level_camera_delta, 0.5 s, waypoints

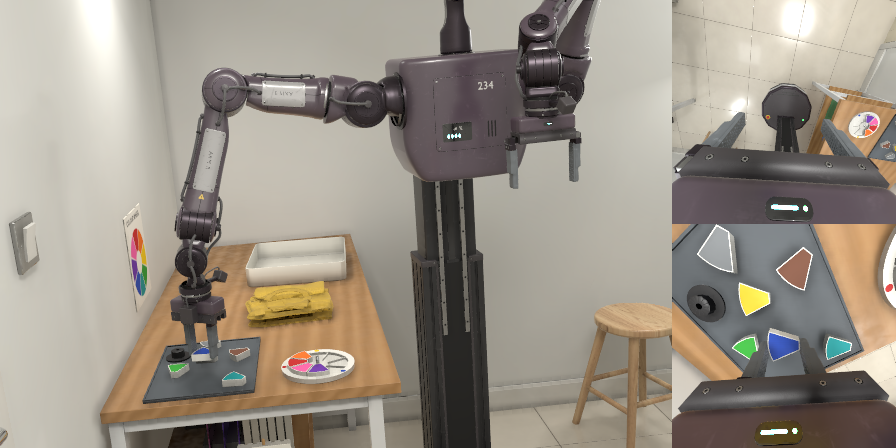R -342 618 1568, 0 100 0, 91 0 -41, 43. L 376 276 1449, 0 100 0, -99 0 -16, 110. Base. Camera 678, -2 22 97, 100 8 0

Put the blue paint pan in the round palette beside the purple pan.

R554491495500438500498 L499500500500500500500 B500500500
